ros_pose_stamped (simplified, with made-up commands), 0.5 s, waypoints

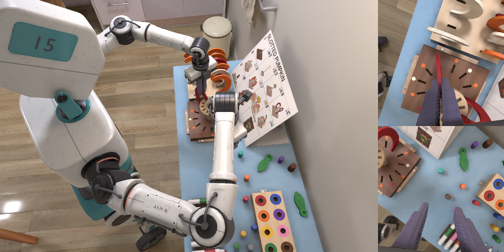R 443 -280 304, 14 0 -99, 0 -100 0, 47. L 549 31 169, 0 0 -100, 100 0 0, 5. Base. Camera 136 -567 1138, 24 43 -87, 82 -56 -6
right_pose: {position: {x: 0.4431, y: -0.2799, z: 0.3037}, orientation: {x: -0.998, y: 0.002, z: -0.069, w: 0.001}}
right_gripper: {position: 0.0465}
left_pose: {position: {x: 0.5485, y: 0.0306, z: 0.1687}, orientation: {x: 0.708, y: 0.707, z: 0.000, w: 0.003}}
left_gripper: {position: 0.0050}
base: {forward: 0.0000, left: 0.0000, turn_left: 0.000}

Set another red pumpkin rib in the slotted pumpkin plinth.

left_pose: {position: {x: 0.5485, y: 0.0306, z: 0.1567}, orientation: {x: 0.708, y: 0.706, z: 0.001, w: 0.003}}
left_gripper: {position: 0.0007}
base: {forward: -0.0005, left: 0.0000, turn_left: 0.000}
